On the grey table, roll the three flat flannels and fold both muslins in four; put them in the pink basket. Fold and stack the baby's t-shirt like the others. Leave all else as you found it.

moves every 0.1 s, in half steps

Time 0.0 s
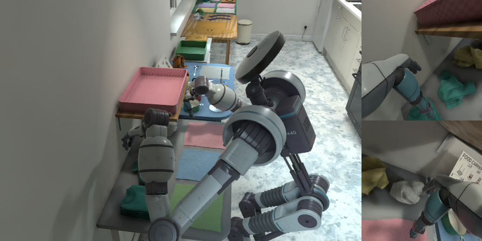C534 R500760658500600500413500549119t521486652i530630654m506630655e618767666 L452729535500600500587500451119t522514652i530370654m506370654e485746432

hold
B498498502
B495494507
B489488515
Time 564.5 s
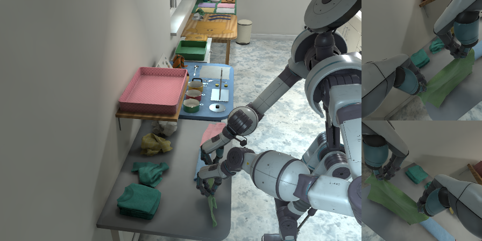C534 R534741519500600500400500497000t520548654i530559654m506561655e597736618 L529741481500600500595500469000t522453655i531434656m506437655e624654386

R472524504 L472524504
R466526506 L466524504
R464526506 L466526506
R460532507498500500500e495494512 L460532505500500500500
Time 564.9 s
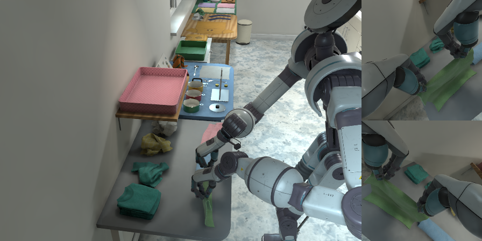C534 R528746520500600501400500497000t520548654i530559654m506561655e597736619 L523746482500600500595500469000t522453655i531434656m506437655e624668389

R458538507 L458540505500500498500
R454542507498500498500 L454544505500500498500
R454544507 L454544507500500498500
R454544507500500498500 L454544507
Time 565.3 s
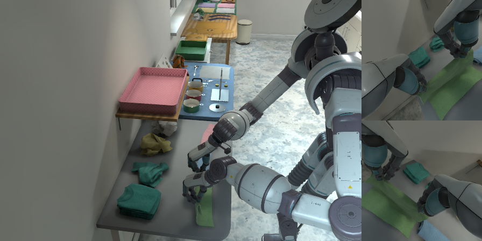C534 R519754521502600500400502497000t520548654i530559654m506561655e596735620 L514754483502600500595498469000t522453655i531434656m506437655e620683396

R454544507 L454544507500500498500
R454542507498500498500 L454542505
R454542507 L454542505
R454544507498500498500e488492501 L454544505498500498500
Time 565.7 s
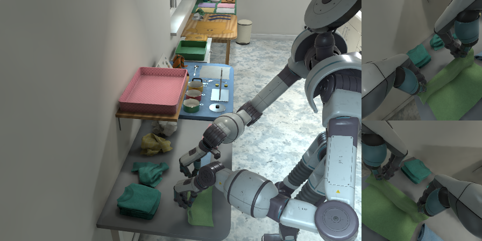C534 R510763523504600500400504497000t520548654i530559654m506561655e595734619 L504763484504600500595497469000t522453655i531434656m506437655e615694402

R454544505 L456544507
R452544507 L454542507
R456542507498500498500 L456542507500500498500
R468534506500500496500 L466534504500500496500
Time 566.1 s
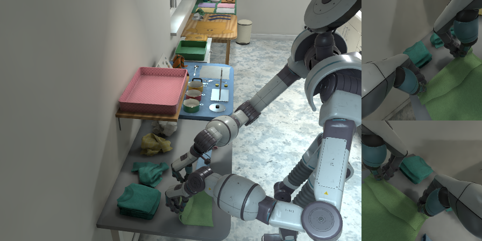C534 R500772524505600499400505497000t520548654i530559654m506561655e592733618 L495772486506600499595494469000t522453655i531434656m506437655e609702410

R478522504500500496500 L478522504500500496500
R484516501498500496500 L486518501500500496500
R486516503498500494500 L486516501498500494500
R486518503498500494500 L486518503498500494500
